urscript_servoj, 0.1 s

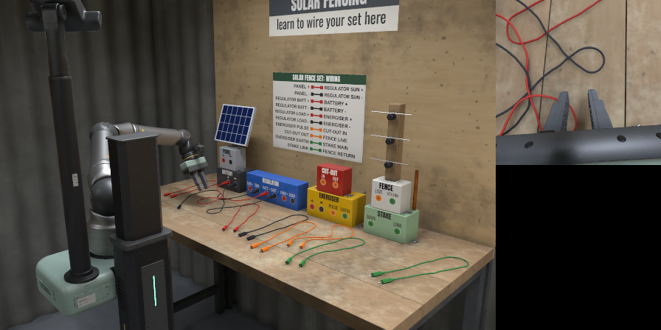R joints 20 69 -72 79 35 74 87, 275 -527 85, -49 -7 -87, -14 99 -1, 25. Torso joints 484. Base. Camera -1193 587 630, 71 -66 -24, -68 -73 -1
servoj([0.3416, 1.2027, -1.2594, 1.3806, 0.6132, 1.2879, 1.5175])
rq_move(198)
set_torso([0.484])
set_base([0.000, 0.000, 0.0000])

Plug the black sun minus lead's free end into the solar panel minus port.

servoj([0.3470, 1.2545, -1.2684, 1.2886, 0.6823, 1.5624, 1.9358])
set_base([0.000, 0.000, 0.0001])
